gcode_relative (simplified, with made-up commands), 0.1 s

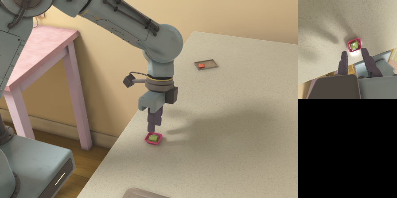R 433 252 42, 0 -26 -96, -1 -96 26, 32. Base. Camera 719 -412 634, -34 74 -59, 92 38 -5

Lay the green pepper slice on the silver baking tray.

G91 G1 X0.3 Y-0.7 Z-2.5
